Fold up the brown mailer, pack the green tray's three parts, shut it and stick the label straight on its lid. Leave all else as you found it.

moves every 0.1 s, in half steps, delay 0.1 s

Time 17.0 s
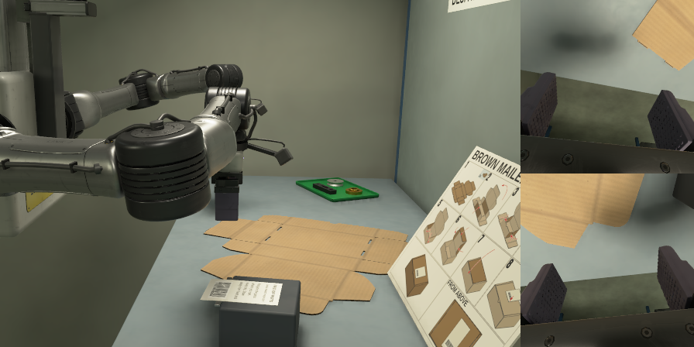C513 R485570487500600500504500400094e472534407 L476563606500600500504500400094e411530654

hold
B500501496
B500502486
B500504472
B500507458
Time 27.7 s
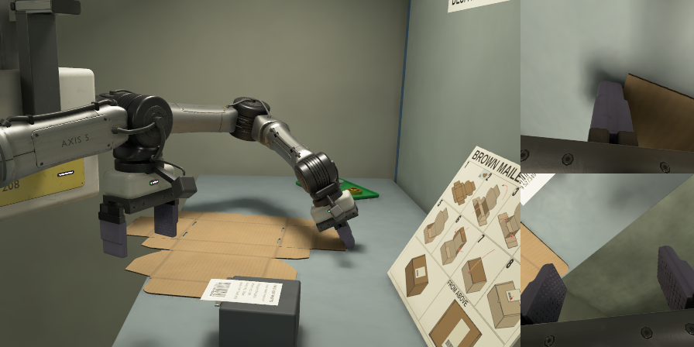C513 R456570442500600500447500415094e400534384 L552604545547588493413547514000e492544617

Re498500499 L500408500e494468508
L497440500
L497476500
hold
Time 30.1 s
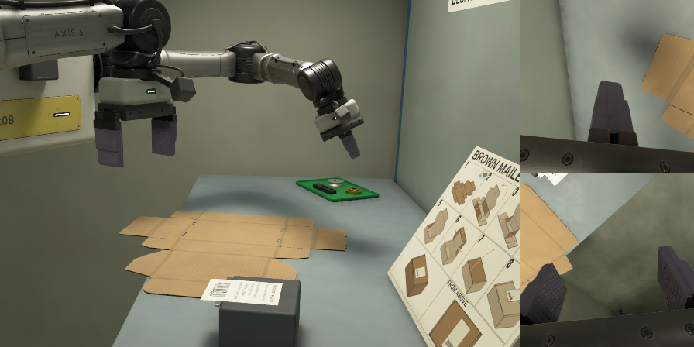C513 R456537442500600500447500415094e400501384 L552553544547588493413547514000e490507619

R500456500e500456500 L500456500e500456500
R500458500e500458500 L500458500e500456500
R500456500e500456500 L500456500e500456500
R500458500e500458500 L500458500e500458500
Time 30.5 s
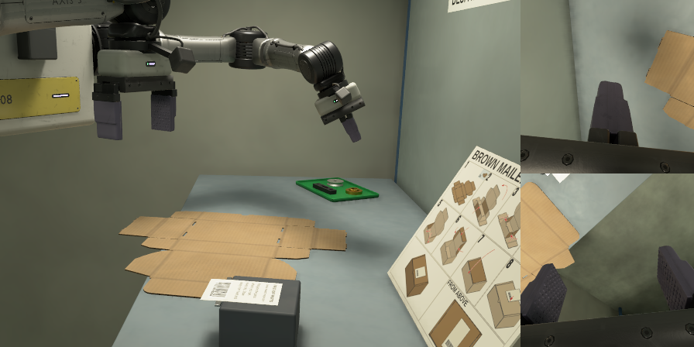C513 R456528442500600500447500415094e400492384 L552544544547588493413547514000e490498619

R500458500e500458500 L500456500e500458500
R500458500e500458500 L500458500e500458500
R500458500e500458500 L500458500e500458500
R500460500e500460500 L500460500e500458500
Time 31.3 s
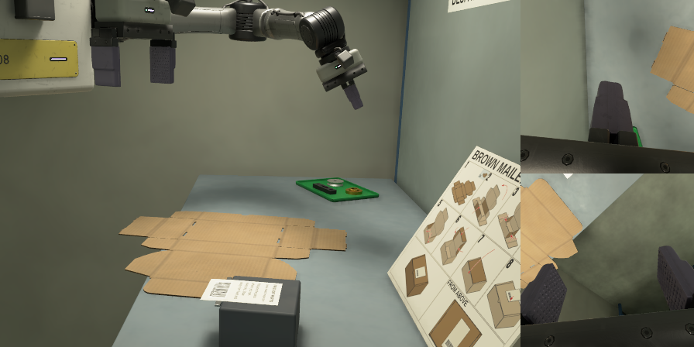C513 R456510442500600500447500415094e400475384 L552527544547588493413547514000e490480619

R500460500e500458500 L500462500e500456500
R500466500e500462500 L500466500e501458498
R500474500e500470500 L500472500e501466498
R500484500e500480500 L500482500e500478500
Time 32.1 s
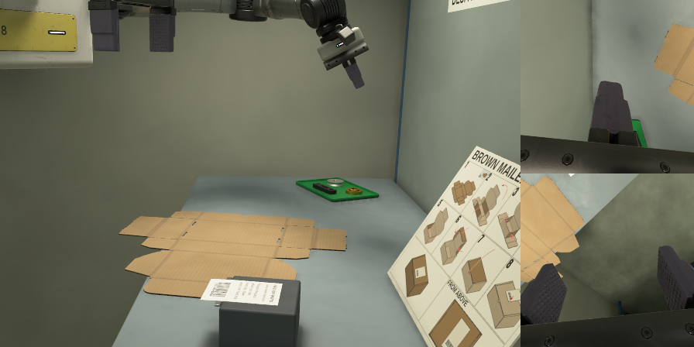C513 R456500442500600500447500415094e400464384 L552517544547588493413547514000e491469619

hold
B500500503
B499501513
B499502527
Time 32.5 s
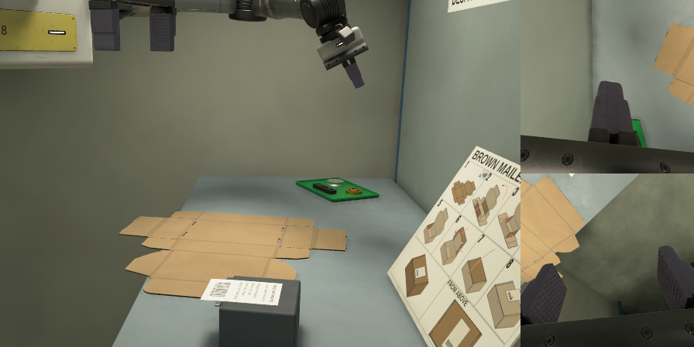C513 R457500442500600500448500415094e400464384 L552517545547588493413547513000e490469619

B499503543
B498503556
B497504566
B497505572
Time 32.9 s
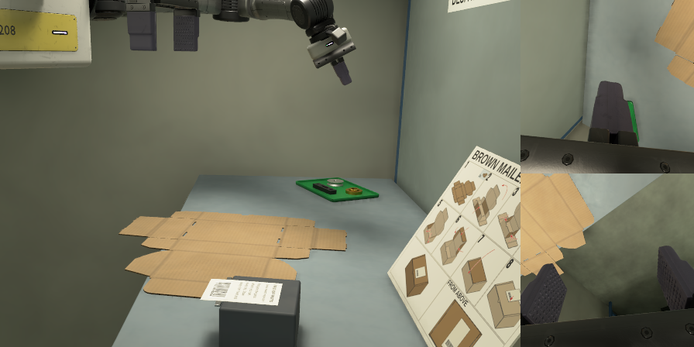C513 R466500455500600500459500409094e415464388 L547517570547588499412547502000e479469632

B498506576
B499506575
B499505571
B498504564
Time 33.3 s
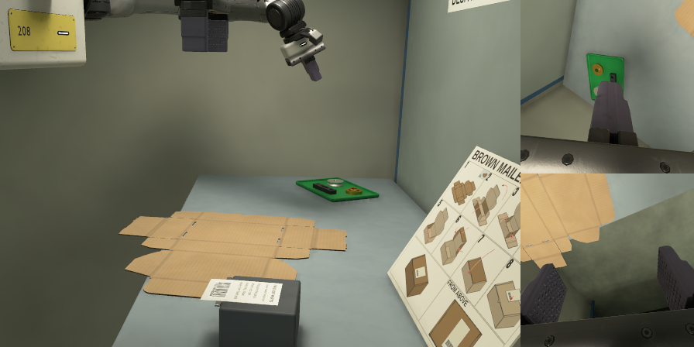C513 R478500479500600500480500402094e442464402 L533517608547588509414548483000e453469654

B499504554
B500503540
B500502525
B500501511
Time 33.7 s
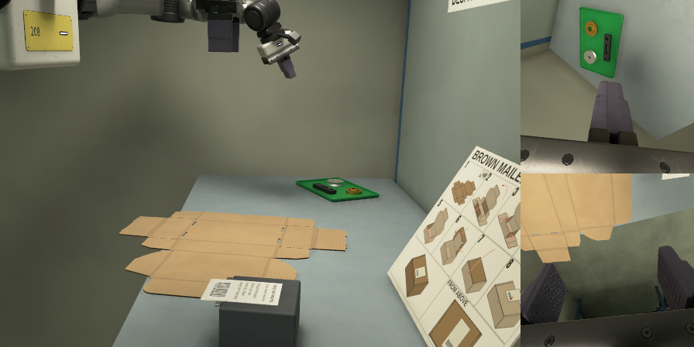C513 R483500496500600500494500400094e461464416 L519517631545588516417548471000e431469667

hold
hold
hold
hold
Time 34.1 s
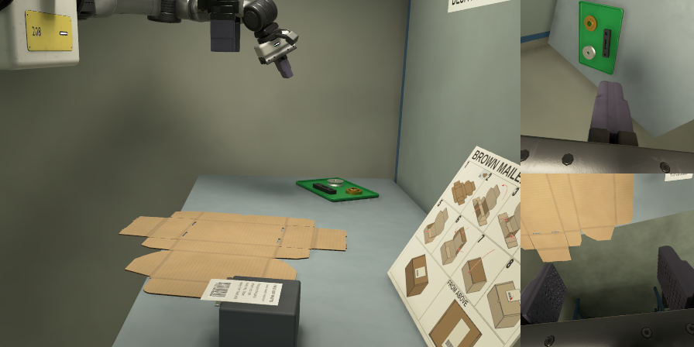C513 R484500497500600500495500400094e463464418 L518517633545588516417547470000e428469668

hold
R527536507501496488460
R554572513503492478460
R565592519502490472460
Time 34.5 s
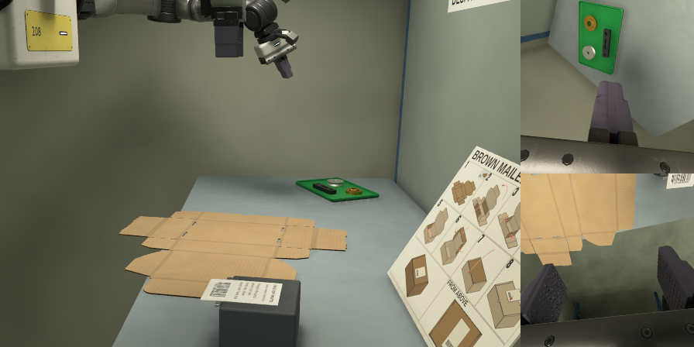C513 R487505497505600500497501400094e463465419 L518517633545588516417547470000e428469668

R565592516502490470500
R560594512500490468500
R555598512498490467460e504546512
R549600510495490465460
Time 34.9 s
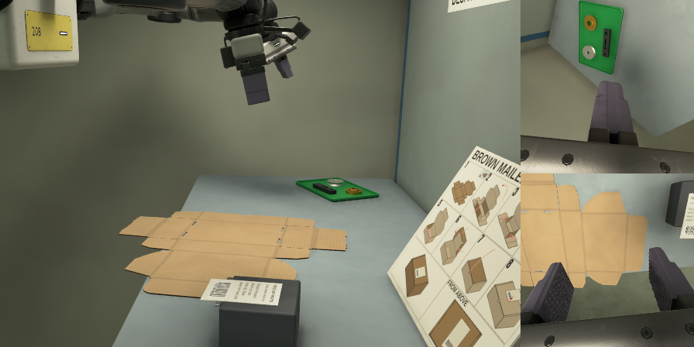C513 R500524500525597502504501400073e464476421 L518517633544588516417547470000e428469668

R543600508494490464466
R534602504491490464500
R525602503485490465500
R514596500482490466500e500552524
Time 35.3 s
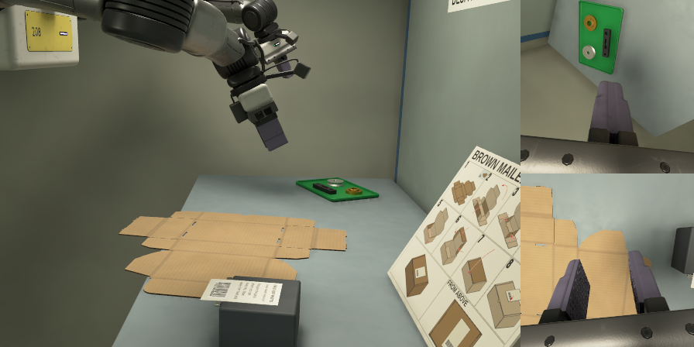C513 R508545502548588499511493401037e465486424 L518517633544588516417547470000e428469668

R504590498481490467500e499548526
R492582494478490468500e497546525
R481576492475492470500
R471568492473492472500
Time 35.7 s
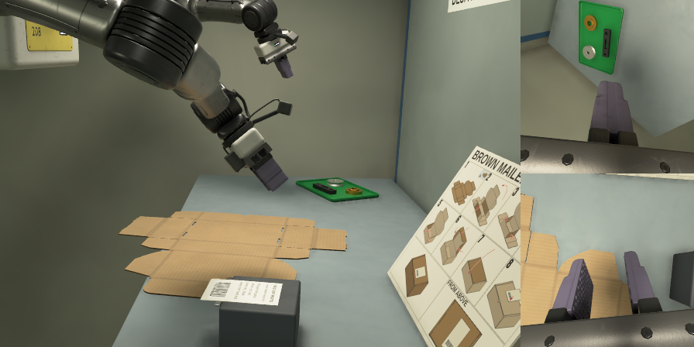C513 R508563501566574491514475404035e465497430 L518517633544588516417547470000e428469668

R465560490472492473500
R457552492473492476500
R451546493470492479500e496538537
R445540496468492480500e497536539
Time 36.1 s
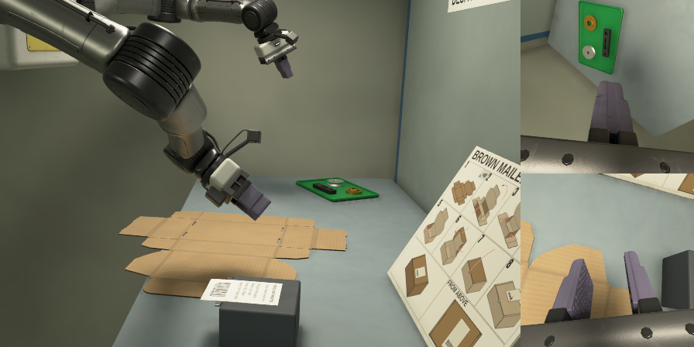C513 R500575499579558482513455412035e463507436 L518517633544588516417547470000e428469668

R442534496467492482500e495536543
R435534499465492483500e485546536
R432530499467490484500e473558525
R427528503467490484500e460570516
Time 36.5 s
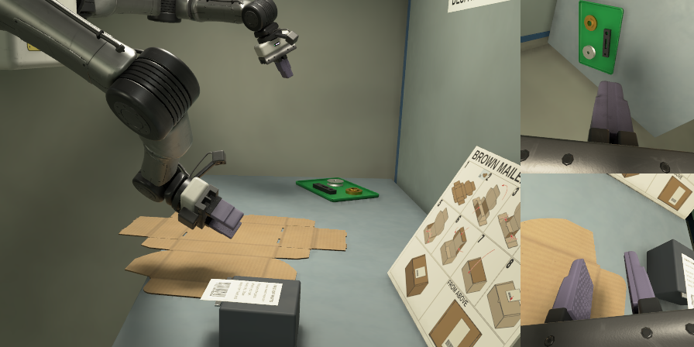C513 R488582499587542475511433426035e462515444 L518517633545588516417547470000e428469668

R424526503466492486500e455570515
R422522507465492488500e454568517
R423520512466490489500e422586492
R420516513466488489500e389602471
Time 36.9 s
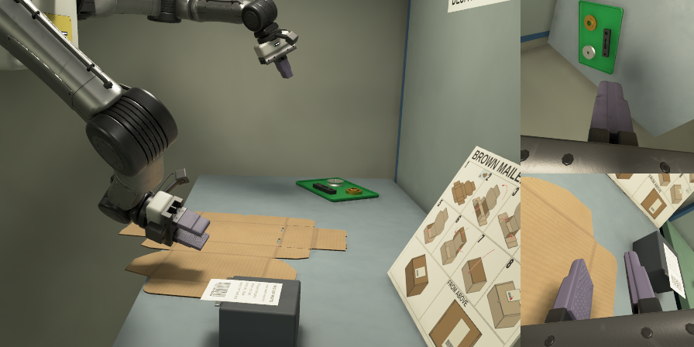C513 R472587500592527473508417445035e453529447 L518517633544588516417547470000e428469668

R414514508464490489500e378594469
R413510513464488489500e389576484
R416510519465488490500e400560496
R414512523465486490500e409550505
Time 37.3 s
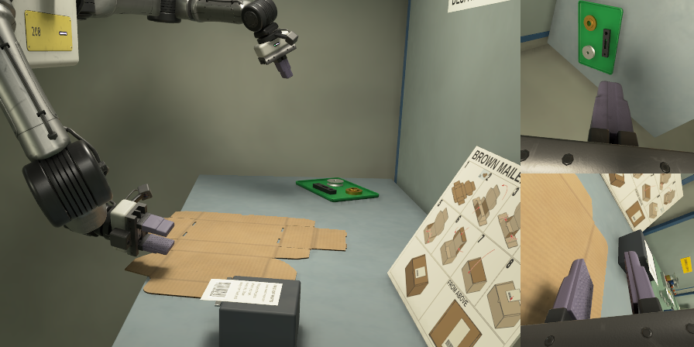C513 R455589503596514475506405468035e431547443 L518517633544588516417547470000e428469668

R410514525465486490500e417542510
R410514528465484490500e416538512
R415514528467486492500e413532510
R440510519479490495500e438520505
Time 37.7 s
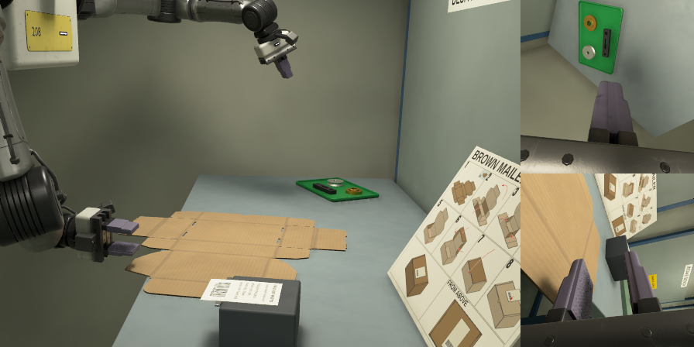C513 R437592509598502483501400494035e413557444 L518517633544588516417547470000e428469668

R474504509
hold
R504500498500500500500
hold
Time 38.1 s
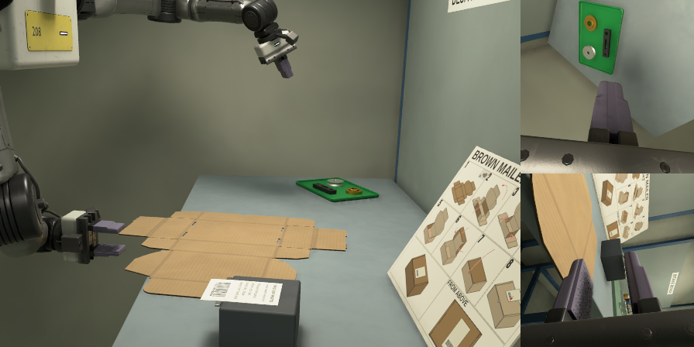C513 R432593510599500485500400500035e405559445 L518517633545588516417547470000e428469668

hold
hold
R500500500
hold
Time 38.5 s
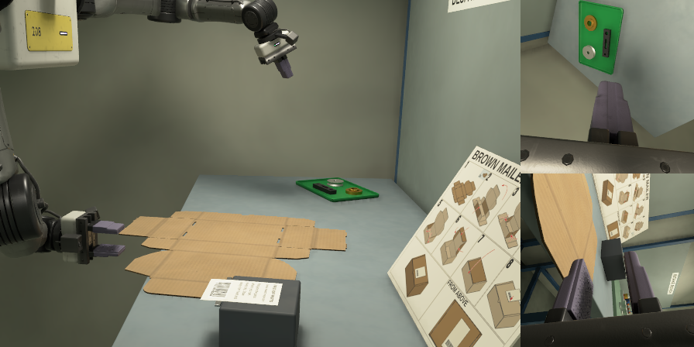C513 R431593510599500486500400500035e405559445 L518517633545588516417547470000e428469668

hold
hold
R500524500500500500491e479506505
R500548500e462510510
R499560502e453514516
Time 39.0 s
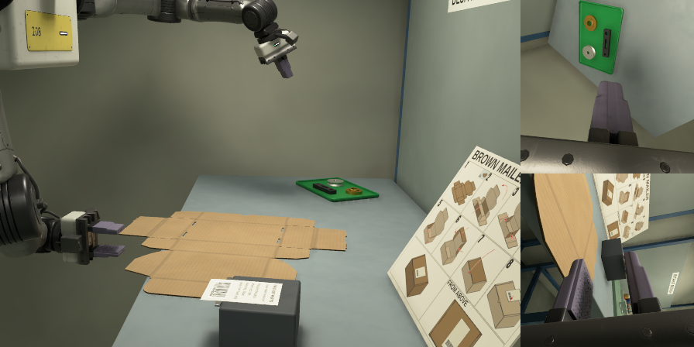C513 R431595510599500485500400500035e403560445 L518517633545588516417547470000e428469668

R504554501e459512517
R521540498e472506509
R541524494e487502501
R555512492
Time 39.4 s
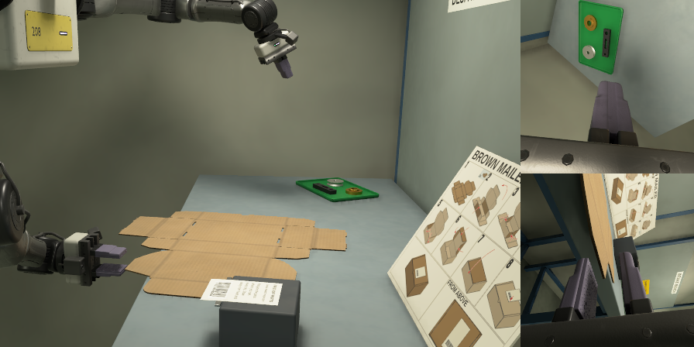C513 R433606510599500485500400500026e395562448 L518517633544588516417547470000e428469668

R555504492
R535500495
hold
hold
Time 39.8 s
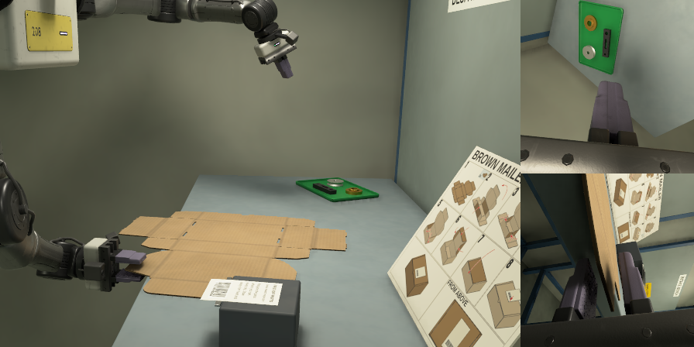C513 R443607509599500485500400500026e398561448 L518517633545588516417547470000e428469668

R498500499500500500474
hold
hold
hold
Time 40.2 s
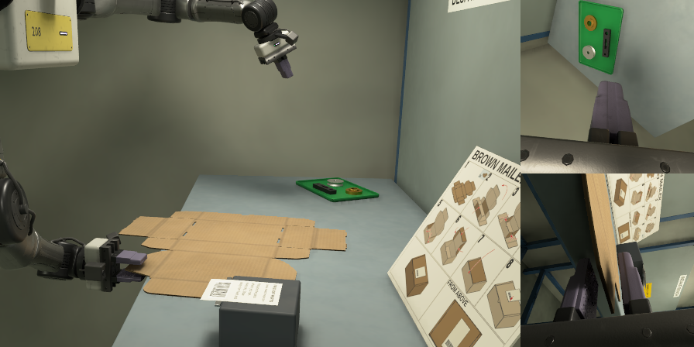C513 R443607508599500485500400500020e398561447 L518517633545588516417547470000e428469668

hold
hold
hold
hold
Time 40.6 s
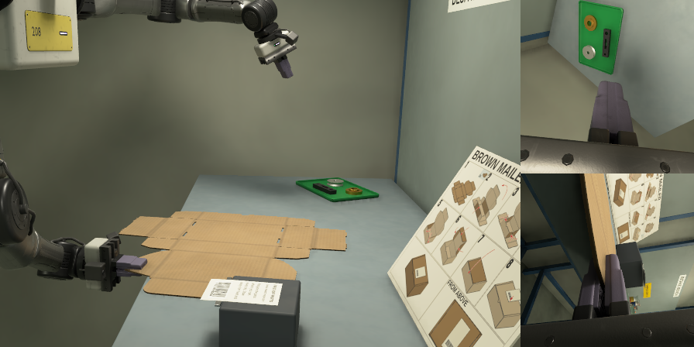C513 R443607508599500485500400500002e398561447 L518517633545588516417547470000e428469668

R500494500499500516500 L503530482491494496500
R501486498498500530500 L502560465482488495500
R512482486496494537500 L499578456476486493500
R523482474498486535500 L498576457476486493500
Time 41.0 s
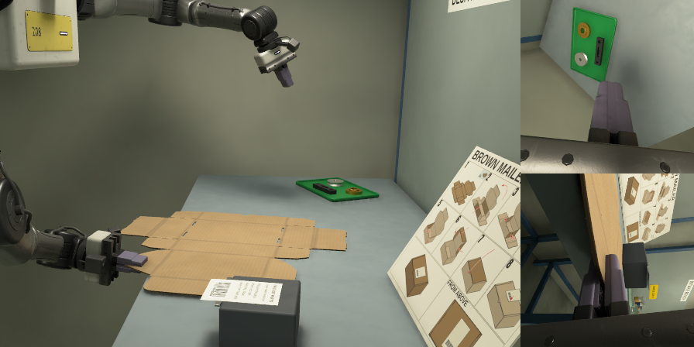C513 R443605508598513486514401501002e398561444 L518525628546588511420547462000e429471667

R533482470496480534500 L494572459475486494500
R536482469496480534500e539462427 L490570462475484494500
R538484470494480533500 L485566465475484494500
R539484471493480531500 L484564467475484497500
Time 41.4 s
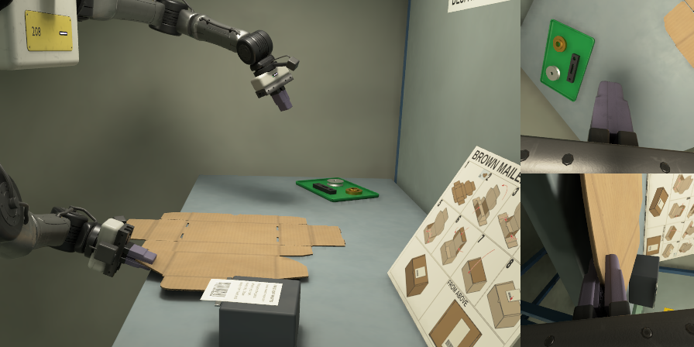C513 R450601502593536498536407506002e403555429 L517540620549587501427542445000e431476666

R544486472492476529500 L480562469474484499500
R552488471491474523500 L477560470474484499500
R559492471494470515500 L475556473477484498500e494518501
R565496473497464505500 L474554474476484500500
